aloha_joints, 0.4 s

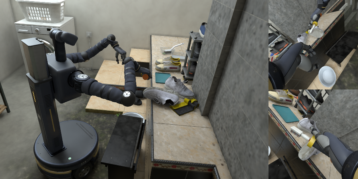R joints 85 73 -63 122 53 -93 65, 517 -375 831, 17 -11 -98, 89 -42 20, 0, tips 65 96 79, 22 52 89, 5 48 84, -12 45 78, -29 47 70. L joints 77 10 -42 80 84 -88 -11, 543 -54 855, -10 -18 -98, -26 95 -14, 34, tips 15 -22 124, 24 -71 126, 7 -71 125, -10 -40 66, -21 -39 60. Torso joints 398. Base. Camera -492 -1235 1564, 61 59 -53, 72 -69 6
[1.338, 0.179, -0.737, 1.394, 1.469, -1.538, -0.191, 0.36, 0.015, -0.022, 0.124, 0.024, -0.071, 0.126, 0.007, -0.071, 0.125, -0.010, -0.040, 0.066, -0.021, -0.039, 0.060, 1.480, 1.276, -1.105, 2.132, 0.933, -1.631, 1.141, 0.00, 0.065, 0.096, 0.079, 0.022, 0.052, 0.089, 0.005, 0.048, 0.084, -0.012, 0.045, 0.078, -0.029, 0.047, 0.070, 0.398, 0.000, 0.000, 0.000]

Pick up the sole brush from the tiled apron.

[1.338, 0.178, -0.737, 1.391, 1.469, -1.538, -0.193, 0.36, 0.015, -0.023, 0.124, 0.023, -0.071, 0.126, 0.007, -0.071, 0.125, -0.010, -0.040, 0.066, -0.021, -0.039, 0.060, 1.480, 1.274, -1.105, 2.129, 0.933, -1.632, 1.140, 0.00, 0.064, 0.095, 0.080, 0.022, 0.050, 0.085, 0.005, 0.048, 0.079, -0.012, 0.045, 0.074, -0.029, 0.047, 0.070, 0.398, -0.011, 0.000, 0.039]
